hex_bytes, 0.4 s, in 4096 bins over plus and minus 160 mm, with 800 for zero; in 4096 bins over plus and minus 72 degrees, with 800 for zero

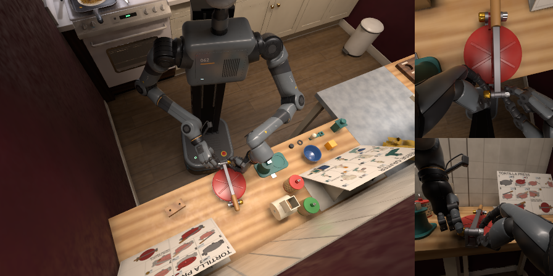R 89 1013 371, 64 72 -26, -1 -34 -94, 5, tips 17 33 124, 25 66 125, 6 44 75, -13 40 66. L 152 1010 381, -69 55 47, -36 -82 44, 5, tips 17 -33 124, 25 -65 125, 6 -44 75, -13 -40 66. Base. Camera 1070, 3 89 45, 100 -4 0

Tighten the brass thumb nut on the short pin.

8078077FB8197F380FFFF8188A67CC7F37527C18007FE7CA8018007D87FB80880681D80B818FFF81A74B7D47F28A47CA8007FF7C28027FD7C8800800800
